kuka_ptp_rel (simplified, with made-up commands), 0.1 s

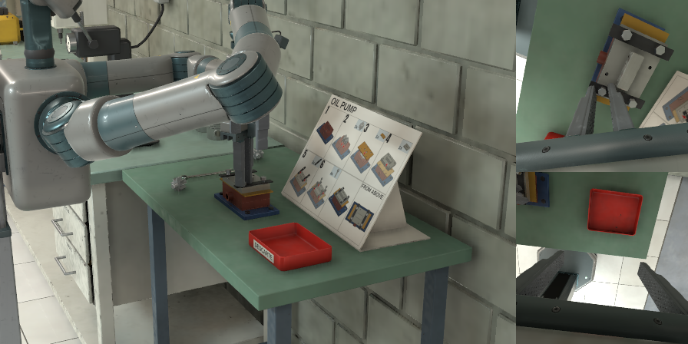R joints 123 57 -91 124 -60 101 -110, 428 -282 280, 0 0 -100, 0 -100 0, 128. L joints 89 12 -84 104 91 -96 -147, 524 -37 90, 0 0 -100, 85 52 0, 21. Torso joints 649. Camera -258 -1834 756, 40 86 -31, 91 -42 0

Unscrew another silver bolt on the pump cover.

L: PTP_REL {A1 -0.06, A2 0.08, A3 0.11, A4 -0.03, A5 0.08, A6 0.09, A7 -0.15}
L: GRIP(0.0)
